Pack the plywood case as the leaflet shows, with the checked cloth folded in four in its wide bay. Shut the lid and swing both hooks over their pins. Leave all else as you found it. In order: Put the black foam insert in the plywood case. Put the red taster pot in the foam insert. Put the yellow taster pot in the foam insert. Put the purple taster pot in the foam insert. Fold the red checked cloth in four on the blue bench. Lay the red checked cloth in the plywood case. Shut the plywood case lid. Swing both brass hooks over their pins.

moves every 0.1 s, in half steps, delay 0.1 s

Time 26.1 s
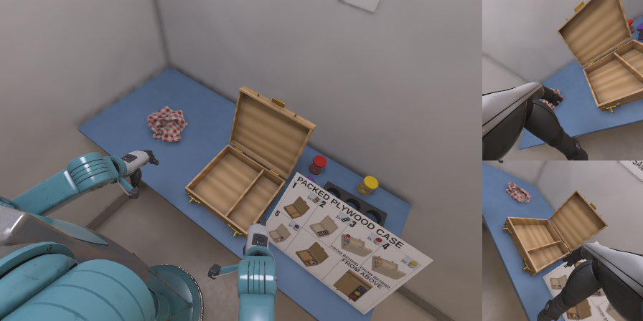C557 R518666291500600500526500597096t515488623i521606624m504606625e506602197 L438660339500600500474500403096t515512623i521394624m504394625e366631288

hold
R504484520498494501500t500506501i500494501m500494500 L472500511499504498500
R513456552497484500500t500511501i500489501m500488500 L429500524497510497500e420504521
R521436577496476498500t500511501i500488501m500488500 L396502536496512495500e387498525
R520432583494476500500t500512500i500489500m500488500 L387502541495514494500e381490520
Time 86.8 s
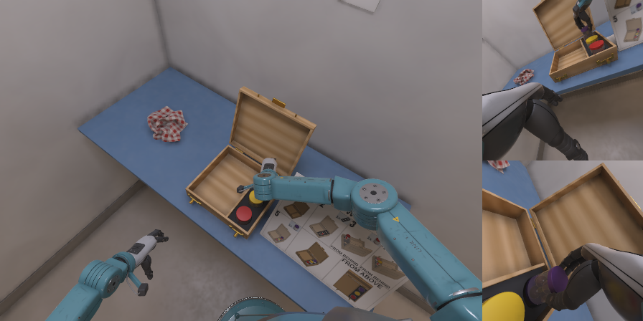C557 R540698364525596514515482597050t515512624i522577625m504576625e584624305 L446702291516598494480497402096t515512623i521394624m504394625e412631206

R500542500
R500524500
hold
R500500500
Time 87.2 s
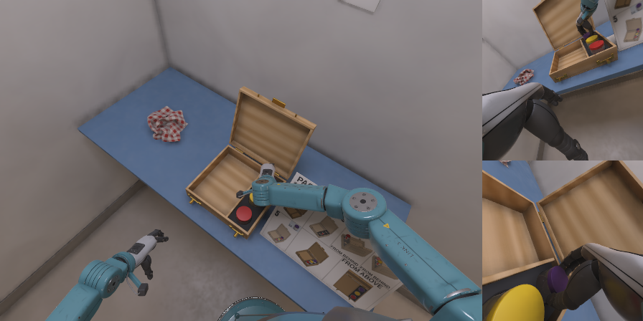C557 R540706364526595514514481597050t515512624i522577625m504576625e581630302 L446702291516598494480497402096t515512623i521394624m504394625e412631206

hold
Rt501516498i499490498m501495499
Rt500505500i500496500m500498500
Rt500499500i500501500m500501500
Rt500499500i500501500m500501500
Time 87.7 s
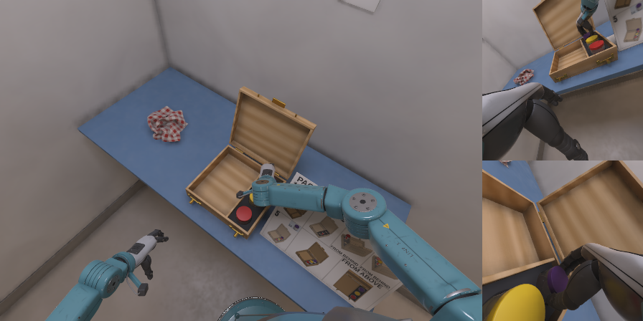C557 R540706364526595515514481597051t515512624i522577625m504577625e581630302 L446702291516598494480497402096t515512623i521394624m504394625e412631206

Rt500499500i500502500m500502500
Rt500498500i500502500m500502500
Rt500495500i500506500m500507500
Rt500493500i500509500m500510500
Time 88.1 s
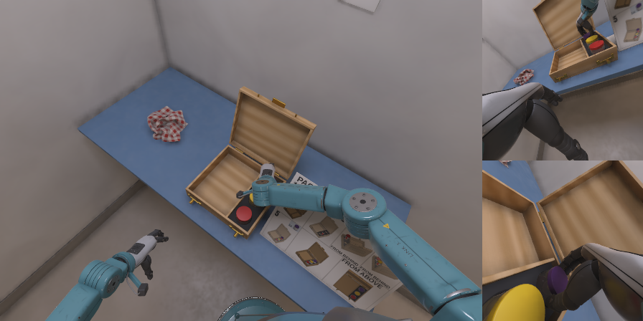C557 R540706364526595515514481597056t514509625i522580625m504579626e581630302 L446702291516598494480497402096t515512623i521394624m504394625e412631206

Rt501496500
hold
Rt500501500i499501500
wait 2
R500468500t500505500i500494500m500494500e512474513 L503480512499504496500t500495501i500505501m500506500
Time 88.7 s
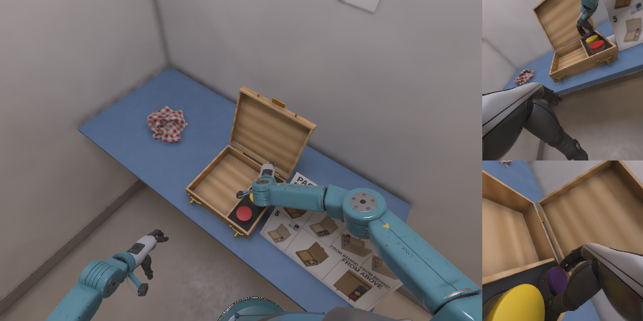C557 R540706364526595515514481597069t515505625i521589625m504589626e581630302 L446702291516598494480497402096t515512623i521394624m504394625e412631206

R500434500t500510500i500489500m500489500e523454525 L507462525498508492500t500489501i500511501m500511500
R498418501t500511500i500488500m500488500e525448524 L509454531497510490500t500489501i500512501m500512500
R493422498498498501500t500511500i500488500m500488500e522454519 L510456530499510488500t500487500i500512500m500512500
R486434495500486500500t500509500i500495500m500494500e525458516 L510454530499510488500t500488500i500511500m500512500
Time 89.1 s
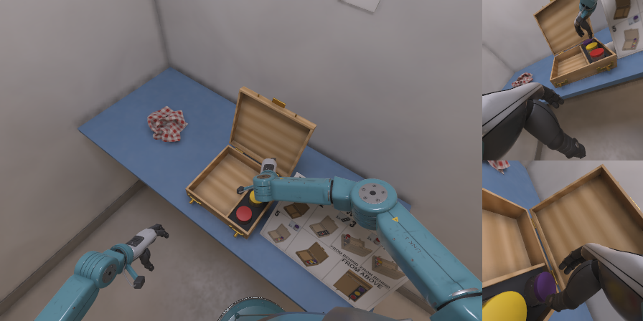C557 R539695364526595515514481597051t515513625i521579625m504579626e585622306 L447696295520598492475497403083t515502624i521405626m504404625e411630209

R481448493502472499500t500503500i500496500m500496500 L510454530497510488500t500488500i500511500m500512500
R475456490502464501500t500503500 L510454530497510490500t500488500i500511500m500512500
R472458489501462502500t500502499i500497499m500498499 L510454530499510490500t500489500i500511500m500512500
R470458488502462499500t501509498i500493499m500496499 L510454530499510490500t500490500i500506500m500507500
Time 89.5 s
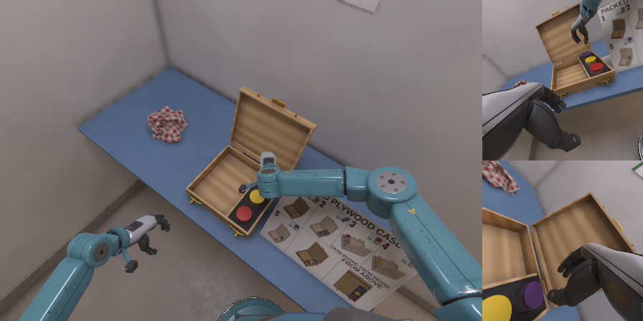C557 R535683363522595520497480598037t515520625i521572625m504572626e591614309 L449686302528595489468498405054t515488625i521419626m504419625e412631215

R470458488502462499500t500501500i501500500m501500500 L510454530499510488500t500498500i500506500m500505500
R470458488502462501500i500502501e524466506 L510454530497510488500t500498500m500503500
R472458489502462501500e526464505 L510454530497510490500t500498499i500503499
R472460489501462502500m500501500e524468504 L510454530497510490500t501484497i500510498m500505499
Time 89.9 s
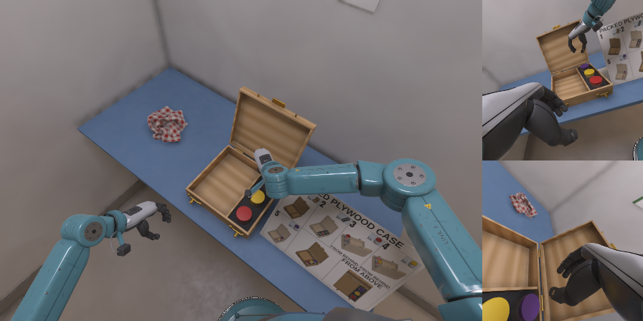C557 R529674360516595527470478593032t515524624i521570625m505571625e596608310 L452676308534593485461500408038t515481625i521428626m504427625e413634223

R472460489501464502500 L509454531499510490500t500499500i500502500m500501500
R470458490502464501500 L509454531499510490500t500491498i500506499m500504499
R470458490502462501500 L510454530499510488500t499506501i500495501m500498500
R470458490502462501500 L510454530497510488500
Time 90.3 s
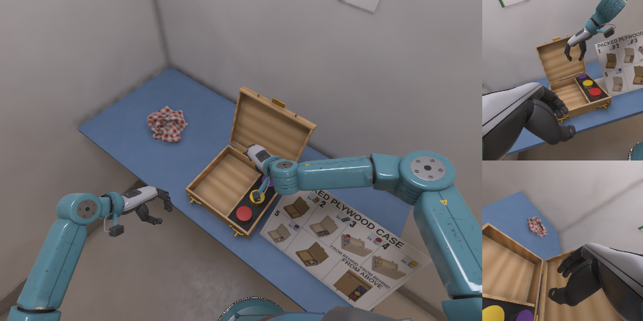C557 R522665358507595532447477581034t515523624i521571626m505572625e601602311 L454666314540590482454502411026t516473623i521433625m504431625e416635232

R473460491502464501500 L510458528497510490500
R482476495500478500500 L507474517
R495492497 L502490506
L500500500500500500500
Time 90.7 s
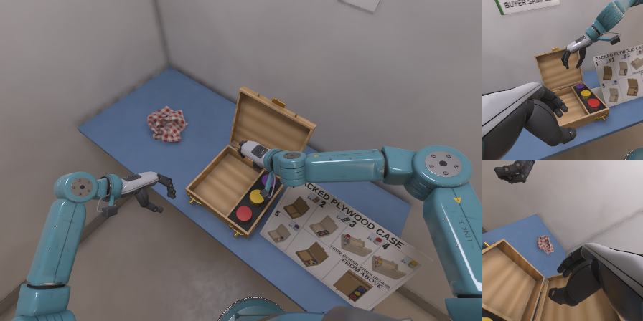C557 R517658356499594534429475566034t515522624i521571626m505572625e604597311 L456658319544587478449504414033t515477624i521429625m504429625e418634241

R500500500501500502500 L500500500
R501500502
R501500502500500500500
R500500500
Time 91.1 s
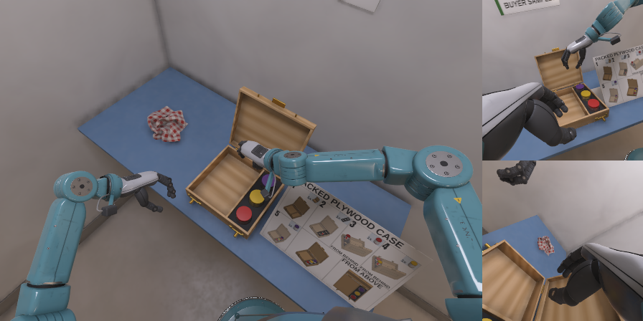C557 R517658356498594534429475566034t515522624i521571626m505572625e604597311 L456658319544587478449504414034t515477624i521429625m504429625e418634241

hold
hold
hold
L498502501
hold
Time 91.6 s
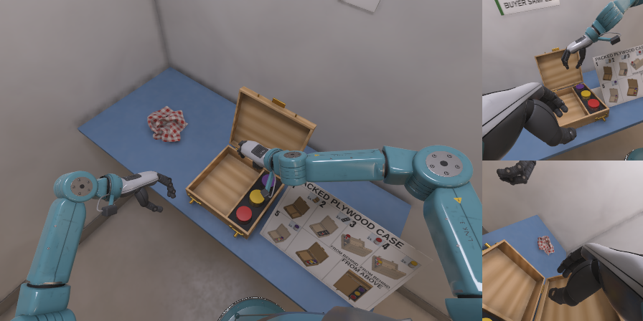C557 R517658356498594534429475566034t515522624i521571626m505572625e604597311 L456658319544587478449504414034t515477624i521429625m504429625e418634241

hold
hold
B501502499
B503506497
B507512494
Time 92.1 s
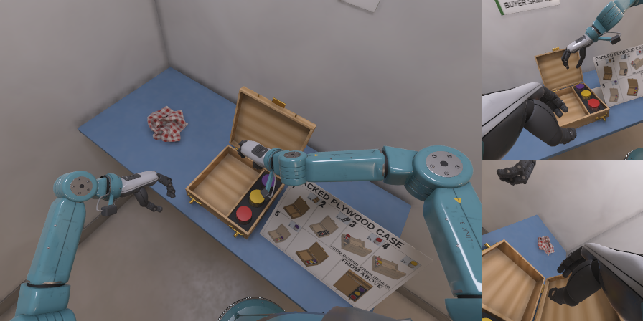C557 R517658356498594534429475566034t515522624i521571626m505572625e604597311 L456658320544587478449504414034t515477624i521429625m504429625e418634242

B511518492
B515524489
B518529485
B521535482
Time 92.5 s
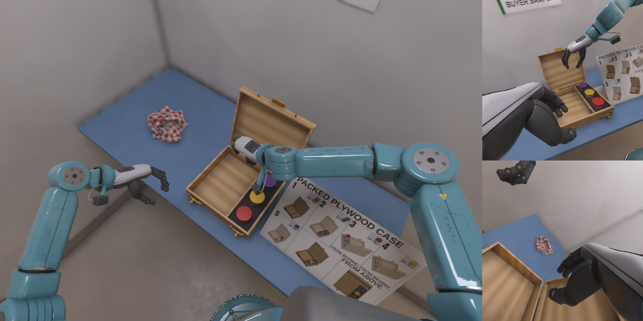C557 R511658361499594534431475568034t515522624i521571626m505572625e598597312 L449658326544587476446504416034t515478624i521429625m504429625e411634248

B524540481
B527544479
B529548476
B531551474
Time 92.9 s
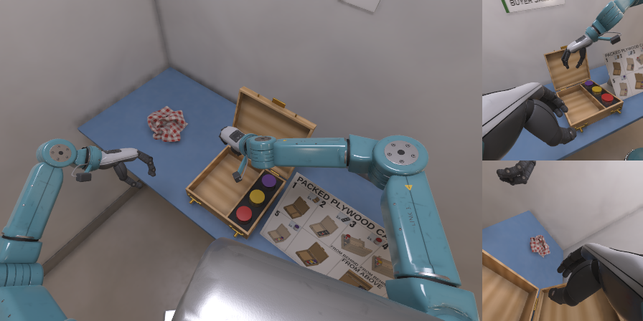C557 R500658370501594534435475572034t515522624i521571626m505572625e585597316 L437658339542587474441504419034t515478624i521429625m504429625e395634263

B534554473
B536557472
B537559471
B537560470
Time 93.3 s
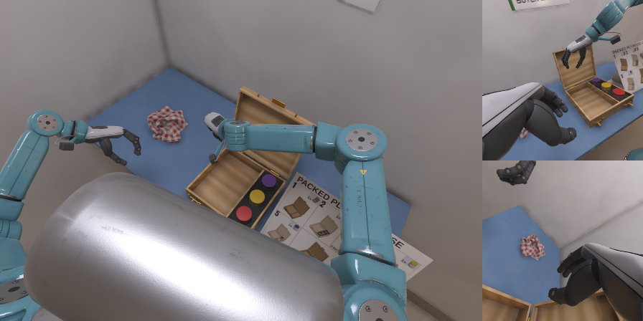C557 R487658384504594533442475577034t515522624i521571626m505572625e568597323 L421658359540587470434504425034t515478624i521429625m504429625e373634285

B537560470
B537560470
B538560470
B537559470
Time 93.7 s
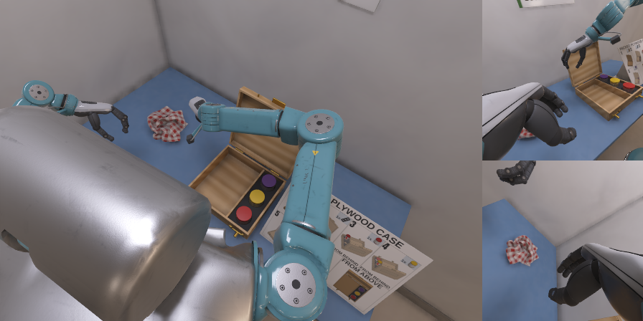C557 R474658401507594533449475582034t515522624i521571626m505572625e549597332 L406658381537587467428504431034t515478624i521429625m504429625e352634313

B536557471
B534555473
B532552474
B529548476
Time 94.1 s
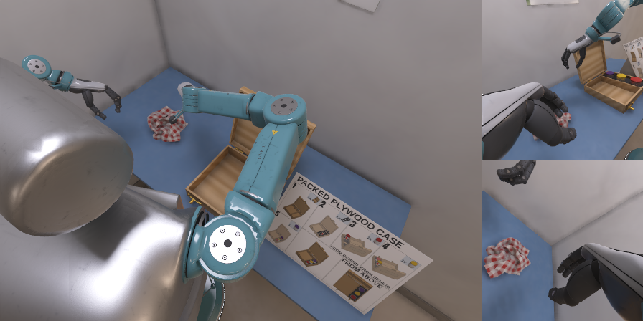C557 R464658417510594532456475587034t515522624i521571626m505572625e532597343 L394658404534587463422504438034t515478624i521429625m504429625e334634341

B527544478
B525540480
B522536482
B518530485
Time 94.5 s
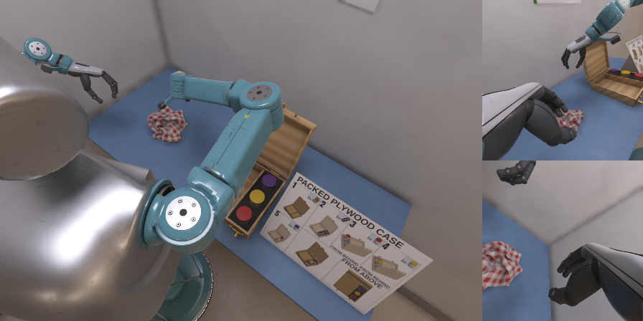C557 R457658430512594531462475589034t515522624i521571626m505572625e519597352 L386658422531587461418504443034t515478624i521429625m504429625e321634364

B514524488
B511519491
B508513494
B504507497
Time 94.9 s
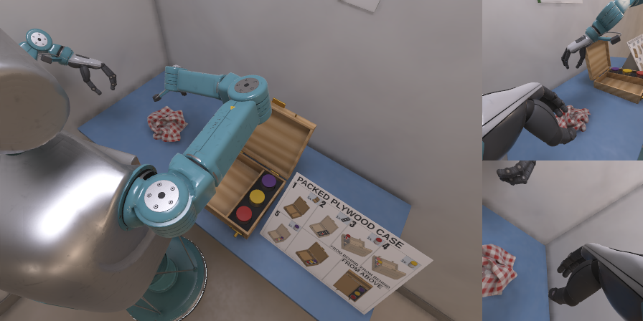C557 R453658437513594531465475590034t515522624i521571626m505572625e512597358 L382658431530587460416504446034t515478624i521429625m504429625e315634377

hold
hold
hold
hold
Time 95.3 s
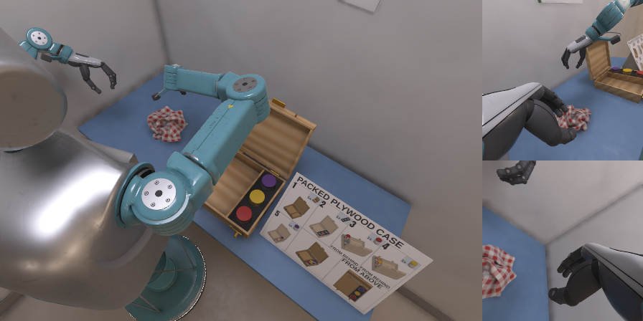C557 R453658438513594531466475591034t515522624i521571626m505572625e511597359 L382658432530587460416504446034t515478624i521429625m504429625e314634379

hold
R500504500e506518497 L500504500
R500514500e510550496 L500514500e503520500
R500530500e513584496 L500528500e506538500
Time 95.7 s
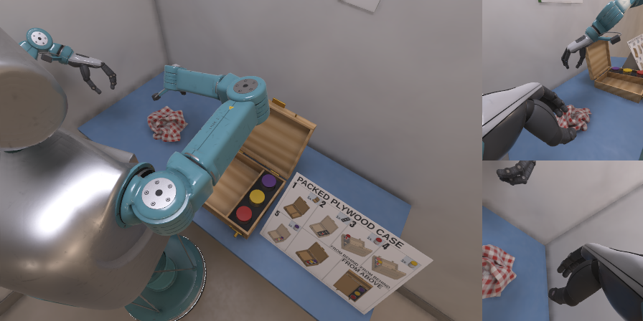C557 R453658438514594531466475591034t515522624i521571626m505572625e511598359 L382659432530587460416504446034t515478624i521429625m504429625e314634379

R499544501e512602495 L501542501e506550500
R501554501e507608496 L501554501e506556500
R501552501500500500500e504598496 L500552500e503554500
R500546500e503584497 L500546500e501550501
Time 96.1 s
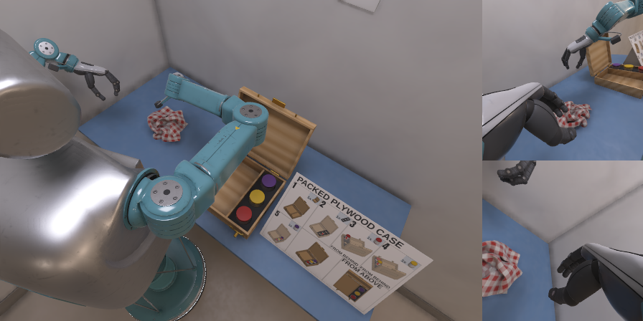C557 R453668438513594530466476591034t515522624i521571626m505572625e513618358 L382668432530587460416504446034t515478624i521429625m504429625e315644379

R500542500e503574500 L500540500e500546503
R500540500e501572501 L500540500e500546503
R500542500e500576500 L500544500e500546503
R500542500e499574501 L500542500e500546503
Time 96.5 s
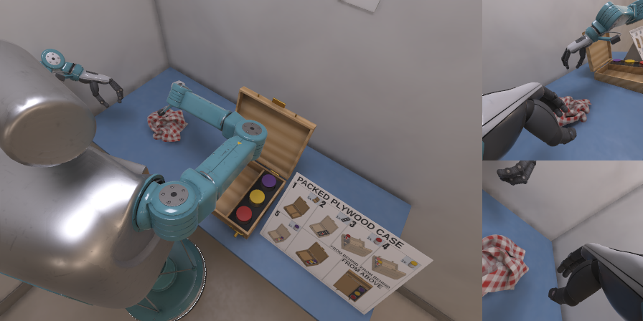C557 R453677438513594531465476591034t515522624i521571626m505572625e514635358 L382677432530587460416504446034t515478624i521429625m504429625e315654379

R500540500e499574501 L500540500e498544504
R497538500e496576501 L500538500e498544504
R499540499e494580500 L500538500e498546504
R500532500e493578501 L499532499e497544505
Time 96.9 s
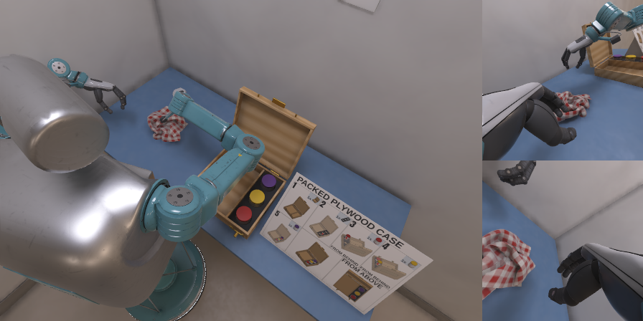C557 R453686438513594531465476591034t515522624i521571626m505572625e513651358 L382686432530587460416504446034t515478624i521429625m504429625e315664380

R500518500e490568501 L499520499e497534505
Re490542498
hold
hold
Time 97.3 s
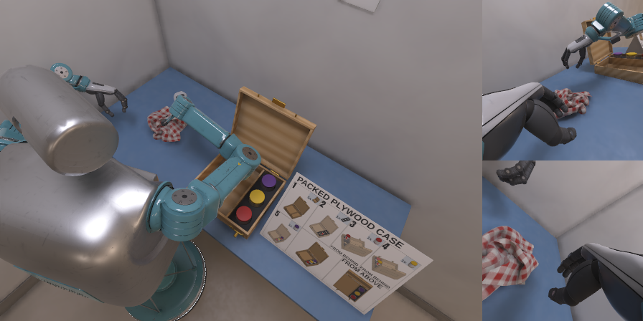C557 R453689438513594531465475591034t515522624i521571626m505572625e512664358 L382689432530587460416504446034t515478624i521429625m504429625e314671380

hold
hold
hold
Re511476506 L500500500
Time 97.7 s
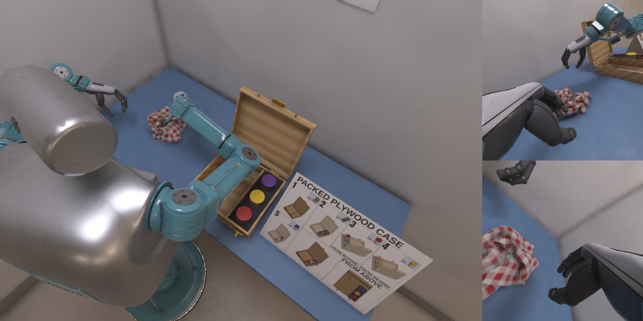C557 R453689438513594531465475591034t515522624i521571626m505572625e512664357 L382689432530587460416504446034t515478624i521429625m504429625e314671380

Re518456511
Re519448512
Re516454509
hold
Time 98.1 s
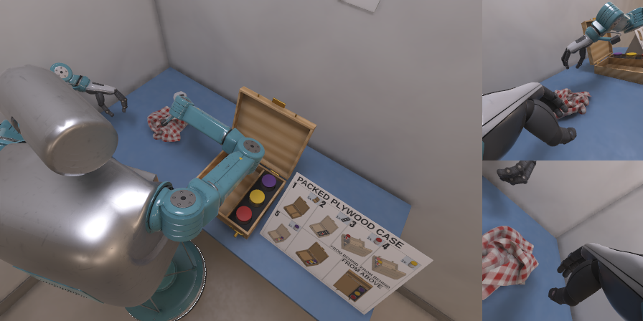C557 R453689438514594531466475591034t515522624i521571626m505572625e514657359 L382689432530587460416504446034t515478624i521429625m504429625e314671380

hold
hold
R497512479501508499500t500501500i500499500m500499500 L529512485513494494500t500498500i500502500
R492524459500514497500 L557524468528490489500t501493499i500505499m500502500
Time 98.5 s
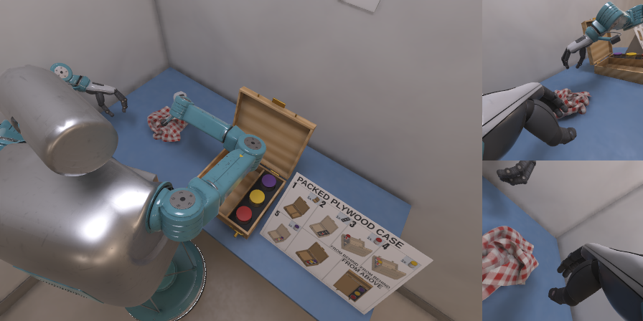C557 R453689438514594531466475591034t515522624i521571626m505572625e515654360 L383689432530587461416505445034t515477624i521429625m504429625e314671380

R490528447500518497500e493522495 L569528457533488486500t501498500i500502500m500501500
R490526450500518497500 L569528460533488486500t500501500i500499500
R490528450502518496500 L570530461532488485500
R490528450499518496500 L572530460532488485500i500498500
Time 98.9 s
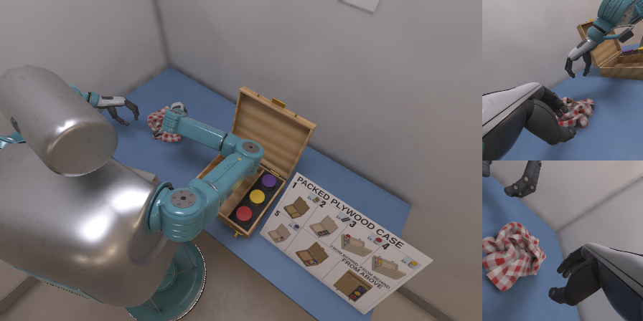C557 R451695427519594529477475594032t515523624i521570626m505571625e514659358 L397696425541590485423526442030t515475624i521431625m504430625e312678370

R489528448499518496500 L569532460533486486500
R490528450500518497500 L567534461533488486500
R490528450502518496500 L563542465533488486500
R490528450500518494500e476524500 L558552472533488486500
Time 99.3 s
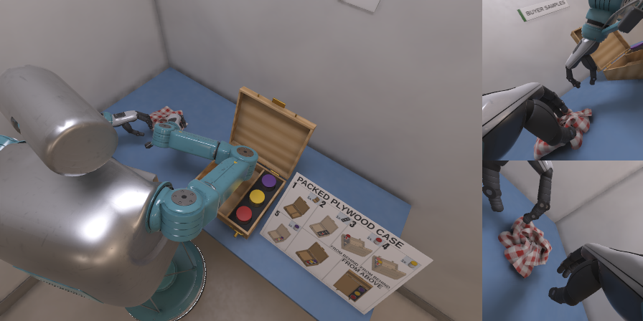C557 R449701416525593527489475596032t515523624i521570626m505571625e511665357 L412702418550586511431547444032t515476624i521430625m504430625e317689357

R490528450499518496500e473524500 L551564476535490488500
R490526453500518497500e475524499 L545568481535494491500
R495518470e482518498 L528548489523496496500
hold
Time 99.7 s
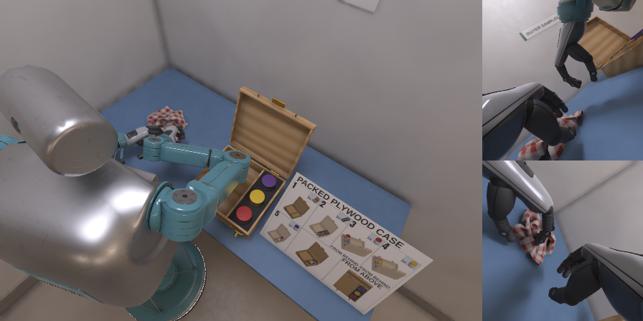C557 R448706406530592524501475597032t515523624i521570626m505571625e506671357 L423715414555576534439564454032t515476624i521430625m504430625e326699342

hold
R500500500
hold
L500500500
hold
L501500499
R500502500
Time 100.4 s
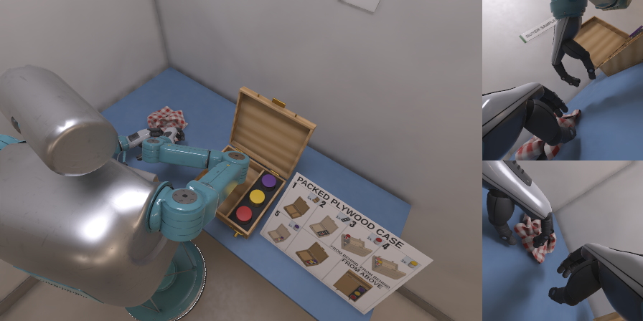C557 R448707405531592524501475597032t515523624i521570626m505571625e505671357 L423716414555576535439565454032t515476624i521430625m504430625e327699341

hold
hold
hold
L514502509
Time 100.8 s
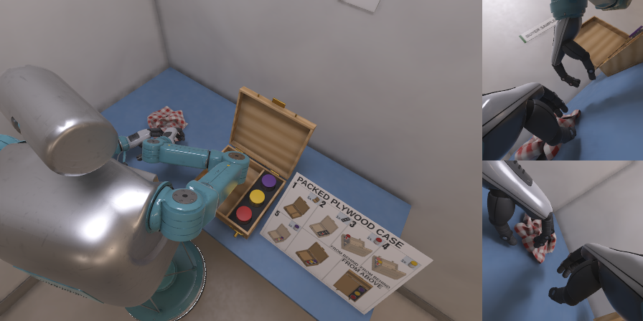C557 R448707405531592523501475597032t515523624i521570626m505571625e505672357 L424716414555576535439565454032t515476624i521430625m504430625e328699340

L526506520
L533508524501500499500
L531508523
L531506523
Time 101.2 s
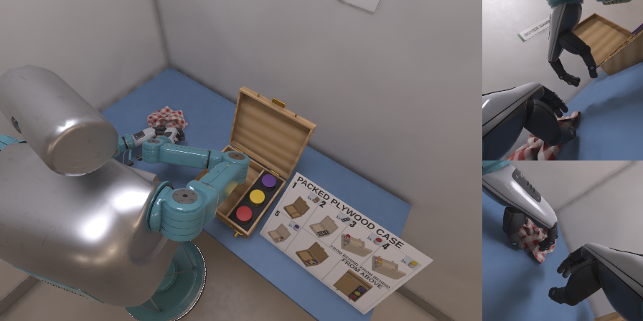C557 R448707406531592523501475597032t515523624i521570626m505571625e505672357 L429717418555575535440566455032t515476624i521430625m504430625e332701344

L530506521
L519504512
hold
L500500500
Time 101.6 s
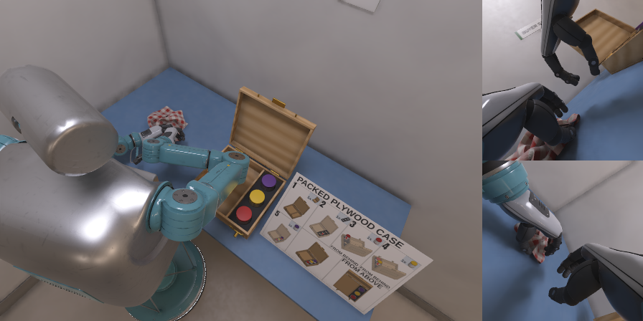C557 R448707406531592523501475597032t515523624i521570626m505571625e505672357 L434718421555575535440566455032t515476624i521430625m504430625e338702348

hold
Lt500498500i500502500m500502500
Lt500496500i500505500m500504500
Lm500504500
Lt500497500i500505500m500504500
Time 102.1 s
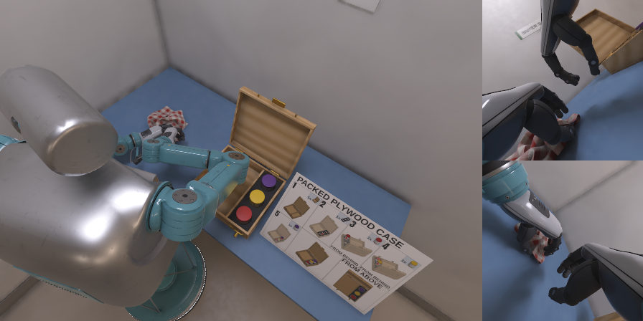C557 R448707405531592524501475597032t515523624i521570626m505571625e505672357 L434718421555575536440566455026t515474624i521433625m504432625e338702348

Lt500497500i500505500m500504500
Li500505500m500504500
Lt500497500i500505500m500504500
Lt500497500i500505500m500504500
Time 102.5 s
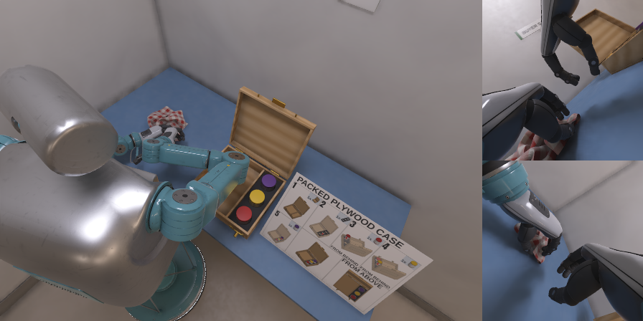C557 R448707405531592523501475597032t515523624i521570626m505571625e505672357 L434718421555575536440566455018t515471624i521439625m504437625e338702348

Lt500497500i500505500m500504500
Lt500497500i500505500m500504500
Lt500497500i500505500m500504500
Lt500496500i500506500m500504500
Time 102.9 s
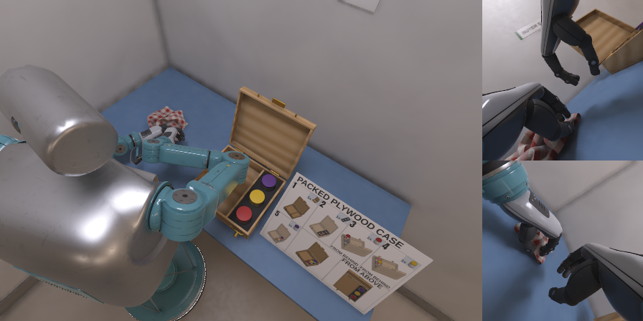C557 R448707405531592523501475597032t515523624i521570626m505571625e505672357 L434718421555575536440566455009t516467624i521445626m504442625e338702348

Li500506499m500504500
Lt499496500i500507498m500505500
Lt499496500m500505500
Lt500495500m500505500
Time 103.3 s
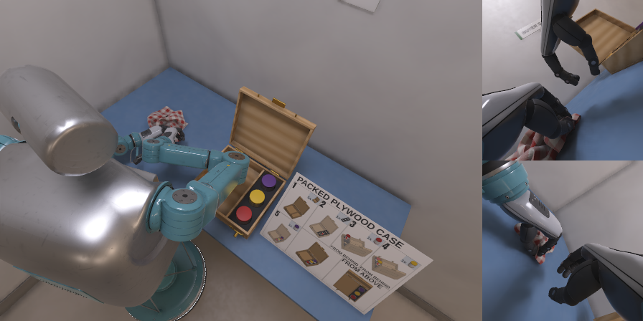C557 R448707405531592523501475597032t515523624i521570626m505571625e505672357 L434718421555575536440566455000t515464624i521450625m504447625e338702348

Lt500494500m500505500
Lt500493500m500504500
Lt501489497i499506498m500503498
Lt503473489i497517493m501509495
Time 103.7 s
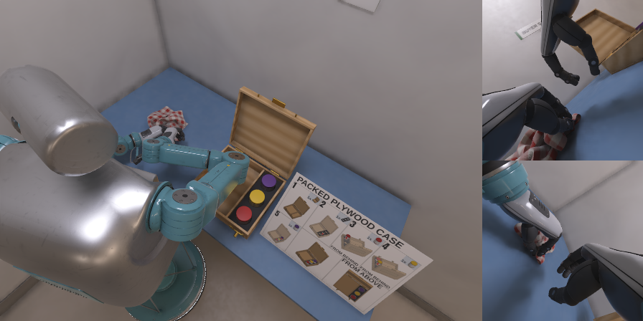C557 R448707405531592523501475597032t515523624i521570626m505571625e505672357 L434718421555575536440566455000t514463626i522450625m504451626e338702348

Lt506459478i496526486m501515491
Lt507456474i495528483m501516490
Li495526484
hold
hold
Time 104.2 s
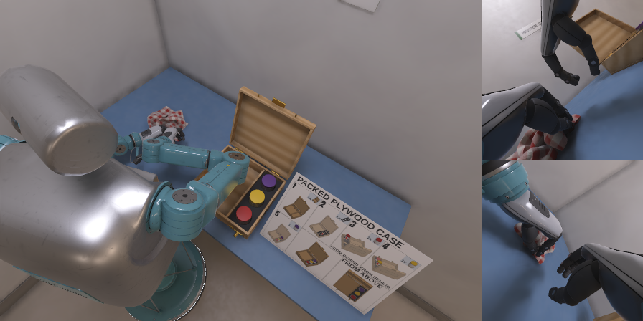C557 R448707405531592523501475597032t515523624i521570626m505571625e505672357 L434718421555575536440566455000t514460625i521454624m504451626e338702348

R483502508509506508500 L487498506498506504500
R465504515520510517500 L475494511497512508500m502516491
R455508519524512521500 L468492515495514510500e456470550
R455508519524512521500 L471492513495514510500e459466547
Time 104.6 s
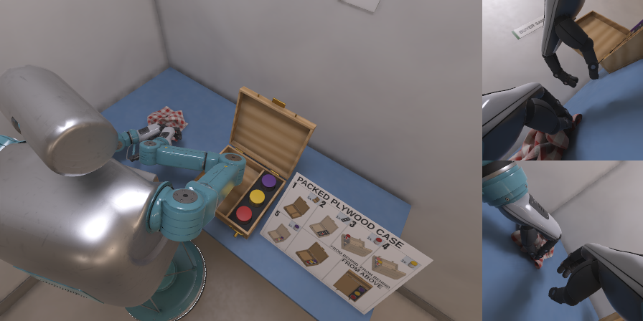C557 R443707408525592530508467594032t515523624i521570626m505571625e502674356 L430717423554578532435563457000t513460625i521454624m503451626e333700352

R456508520524512521500 L472492514495514510500t508458475
R456508520524512521500 L471494515495514510500
R455508519524512521500 L471494515495514510500
R455508519526512523500e458518498 L469492514495514510500
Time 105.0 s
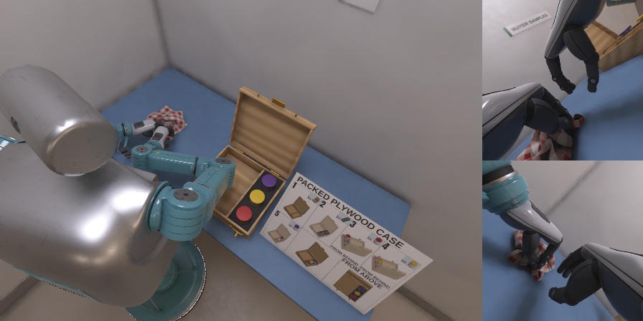C557 R433709413514589544522454586032t515523624i521570626m505571625e494679355 L424716425551583523427556462000t513459624i521454624m503452626e325692362

R458510519527512521500 L471490513495514510500
R459512520526510520500 L471492513495514510500
R466516525522510518500 L472492514495514510500
R473520532517508517500e460520485 L472494514495514510500
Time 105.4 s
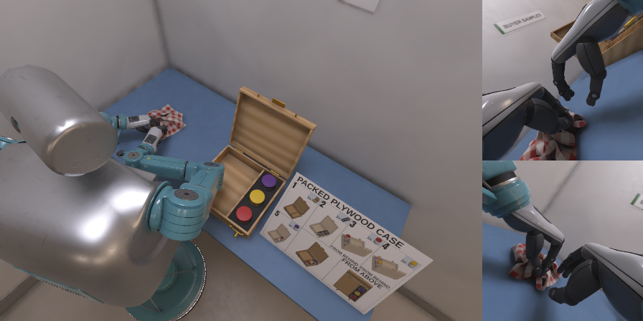C557 R424711417506581559537443574032t515523624i521570626m505571625e484683354 L418714428547587516419550468000t513459624i521454624m503452626e319683370

R485530540511504509500e467520484 L472492514495514510500
R495534542 L474492513495512510500
R501524528501500501500 L484496509497508505500
hold
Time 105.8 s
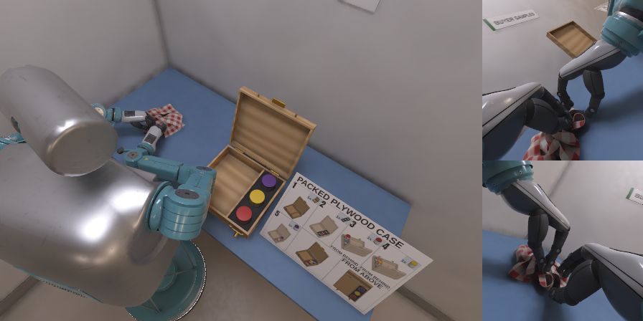C557 R421717426503577564543441569032t515523624i521570626m505571625e477687352 L412713430542590509414543474000t513459624i521454624m503451626e317678375

hold
L500498500
hold
R503500503
R509502513
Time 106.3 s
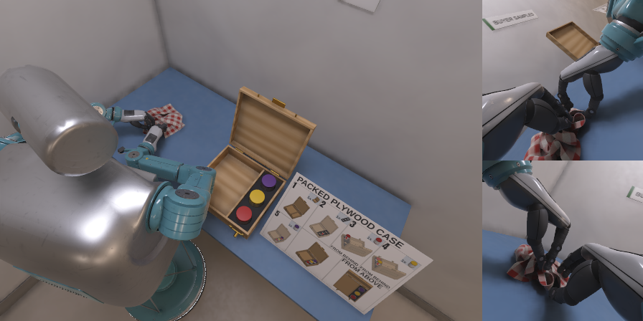C557 R421717426503577564543441569032t515523624i521570626m505571625e477687352 L412713430542590508413543475000t512459624i521454624m503452626e317678375

R517504522499500499500
R520504528
R520504528
R512502516
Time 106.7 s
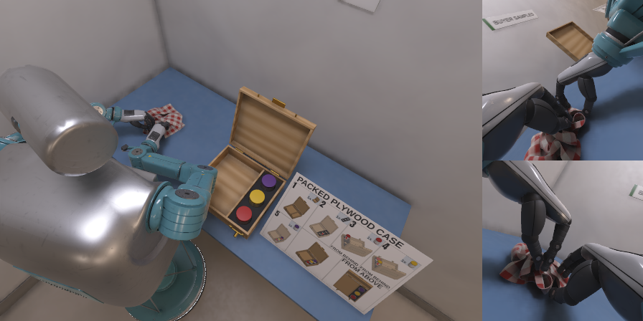C557 R424718430503577564542441569032t515523624i521570626m505571625e478686353 L412713430542590508413543475000t512459624i521454624m503452626e317678375

hold
R500500500
hold
R501500501t500503500i500496500m500497500
R507500505t500505500i500494500m500495500
